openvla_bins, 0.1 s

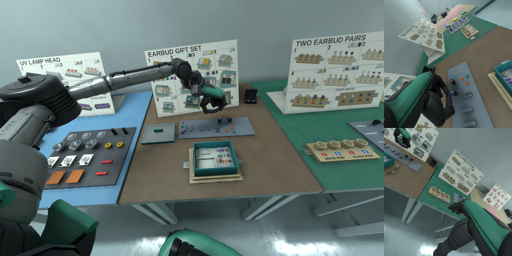R 484 136 82, 8 69 72, 15 -72 67, 96, tips 15 -12 123, 21 106 124, 4 106 125, -13 107 122, -28 104 102. L 90 -64 527, 11 68 73, -96 26 -10, 2, tips 18 -34 106, 18 -58 107, 7 -43 71, -10 -41 62, -21 -40 57. Base. Camera 424, -8 -69 -72

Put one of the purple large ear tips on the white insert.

128 128 128 128 128 128 255 128 128 128 128 128 128 128 128 128 128 128 128 128 128 128 128 141 115 130 136 130 3 128 128 128 128 128 128 128 128 128 128 128 128 128 128 128 128 128 128
